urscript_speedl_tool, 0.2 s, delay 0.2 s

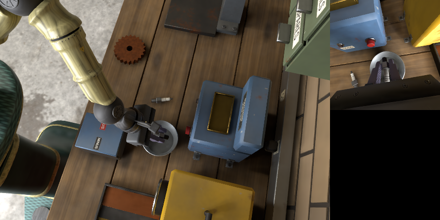R -25 849 207, 56 82 -10, -18 1 -98, 22. Camera 938, -1 95 32, 100 2 0

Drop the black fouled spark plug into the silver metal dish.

speedl(in_tool([-0.045, -0.004, 0.093, 0.00, 0.00, 0.00]), a=5)
rq_move(254)
